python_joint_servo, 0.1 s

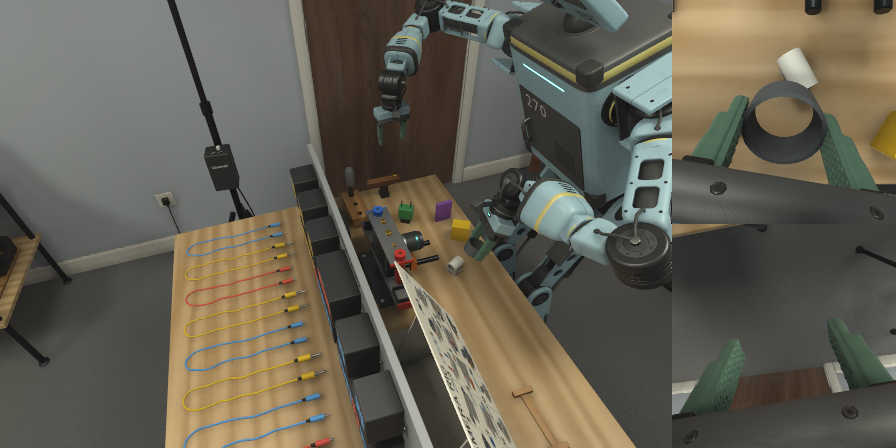R joints 124 64 -123 114 -94 68 -45, 425 -344 124, 0 0 -100, 100 7 0, 69. L joints 84 52 -95 137 34 -84 -104, 382 194 88, 42 1 -91, -21 -97 -11, 57. Torso joints 451. Base. Camera 857 885 937, -12 -73 -68, -97 24 -9
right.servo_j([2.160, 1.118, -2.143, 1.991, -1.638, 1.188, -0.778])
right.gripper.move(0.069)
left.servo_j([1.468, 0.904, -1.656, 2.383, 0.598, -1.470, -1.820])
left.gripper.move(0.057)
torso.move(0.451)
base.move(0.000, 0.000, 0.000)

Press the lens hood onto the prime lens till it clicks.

left.servo_j([1.400, 0.845, -1.701, 2.401, 0.207, -1.536, -1.675])
left.gripper.move(0.047)
